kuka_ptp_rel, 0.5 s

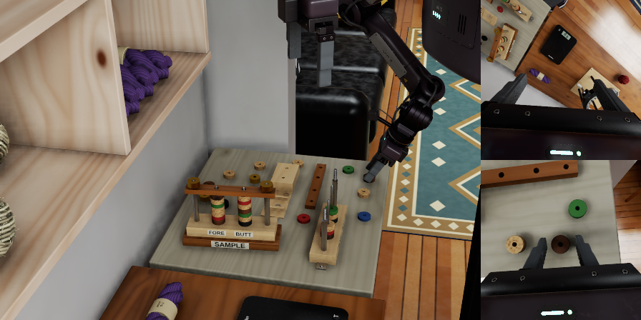R joints 12 54 -124 101 69 -55 -89, 116 -313 26, 43 -27 -86, -54 -84 0, 46. L joints 147 21 -134 89 -78 52 142, 504 174 586, 0 0 -100, 0 100 0, 110. Torso joints 930. Base. Camera 902 1121 1014, -25 -83 -50, -95 31 -4

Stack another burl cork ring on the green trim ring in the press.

R: PTP_REL {A1 -0.32, A2 -0.77, A3 0.52, A4 -1.58, A5 -1.45, A6 0.04, A7 1.54}
L: PTP_REL {A1 0.02, A2 0.04, A3 0.04, A4 0.09, A5 0.01, A6 -0.04, A7 0.07}
